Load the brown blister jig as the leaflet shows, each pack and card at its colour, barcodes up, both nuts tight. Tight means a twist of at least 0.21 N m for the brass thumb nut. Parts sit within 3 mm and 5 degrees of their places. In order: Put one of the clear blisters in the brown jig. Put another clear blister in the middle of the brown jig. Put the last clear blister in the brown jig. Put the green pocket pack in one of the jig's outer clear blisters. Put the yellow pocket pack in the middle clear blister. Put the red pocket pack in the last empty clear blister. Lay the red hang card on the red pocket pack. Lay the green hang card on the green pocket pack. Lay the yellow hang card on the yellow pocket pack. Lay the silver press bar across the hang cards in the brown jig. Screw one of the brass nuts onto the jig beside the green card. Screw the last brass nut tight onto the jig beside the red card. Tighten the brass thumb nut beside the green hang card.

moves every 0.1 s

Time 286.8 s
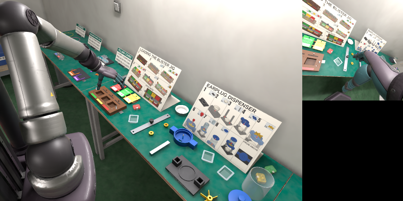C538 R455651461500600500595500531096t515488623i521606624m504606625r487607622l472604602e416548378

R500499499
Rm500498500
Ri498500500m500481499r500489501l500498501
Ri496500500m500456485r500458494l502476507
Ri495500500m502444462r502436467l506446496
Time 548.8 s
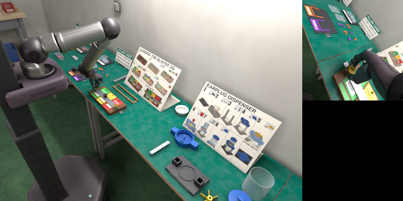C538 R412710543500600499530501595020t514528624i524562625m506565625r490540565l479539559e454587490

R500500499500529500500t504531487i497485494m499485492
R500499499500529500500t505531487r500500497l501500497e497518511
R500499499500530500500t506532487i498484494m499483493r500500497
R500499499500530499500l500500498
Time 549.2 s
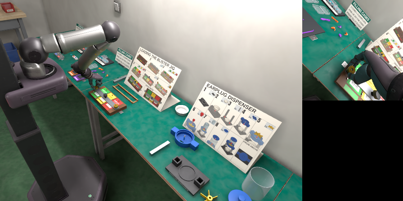C538 R412710543499600500560501580018t513529624i524561625m506564625r490540561l479539555e454593494

R500499499500530499500r500500497l500500498
R500499498500530499500e497522510
R500499498500530500500r500501497l500501498
R500499498500530500500
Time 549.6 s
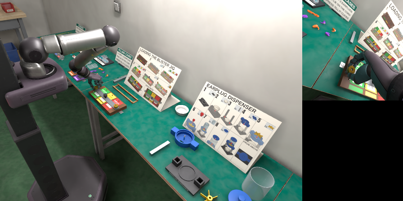C538 R412710543499600500583501556018t513529624i525561625m506564625r490540558l479540553e452600498

R500499498500530500500
R500499498500530500500r500501498l500501498
R500499498500530500500
R500499498500530500500e495521506
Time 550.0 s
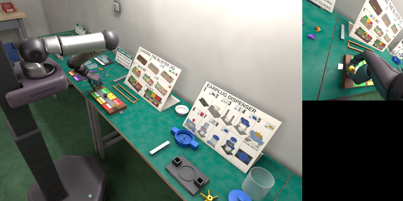C538 R412710543499600500597501525018t513529624i525561625m506564625r490541556l478541551e451606501

R499499498500530500500t507532486i496485495r499501499l500501499
R499499498500530500500
R499499498500530500500e495522503
R499499498500530500500
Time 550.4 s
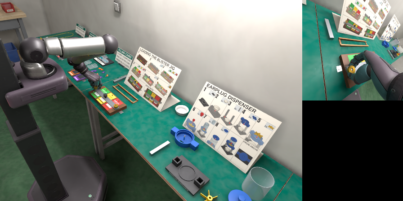C538 R412710543500600501600500491018t513530624i524562626m506565625r490542556l478542550e449613503

R500499498500530500500t508531487i497484494r500501500
R499499498500530500500
R499499498500529500500t508530488e494505507
R499499498500524501500
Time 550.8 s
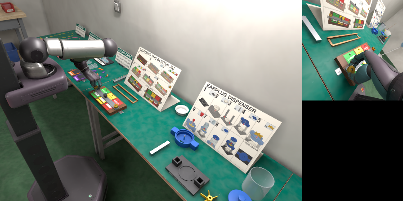C538 R412710543500600500591500459018t513529624i524562625m506565626r490543556l478542550e448619504

R499499498500518501500
R499499498500513501500t508529488i497485494e498496504
R499499498500511501500
R499499498500510500500e496493507
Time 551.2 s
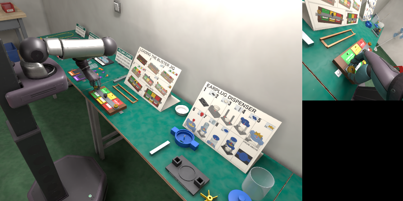C538 R412710543500600500584500445019t513529624i524561625m506565625r490543556l478542550e447618505

R498499498500510500500e497492506
R498499498500510500500
R498499498500510501500
R498499498500510501500
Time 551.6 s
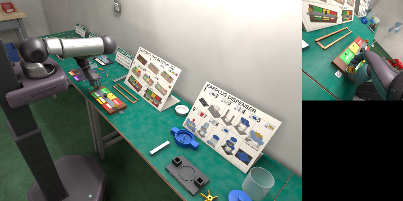C538 R412710543500600500577500437018t512529624i524561625m506565626r490543556l478542550e446616507

R498499498500510501500
R500499499500497500500
hold
Rt511529489m500483492
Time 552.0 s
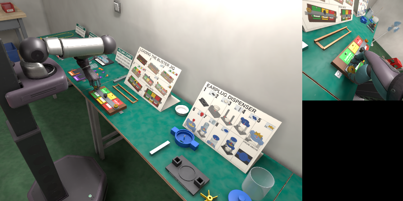C538 R412710543501600500578499437018t513529624i524561625m505565625r490543556l478542550e445616507

hold
hold
R500499499501506500500
R500499499501512500500e499500501
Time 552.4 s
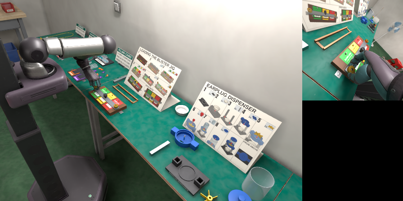C538 R412710543501600500576500436019t513529624i524561625m506565625r490543556l478542550e445616507

R500499499500517500500e497497504
R500499499500517500500
R499499499500513500500t512530488i497486495
R499499498
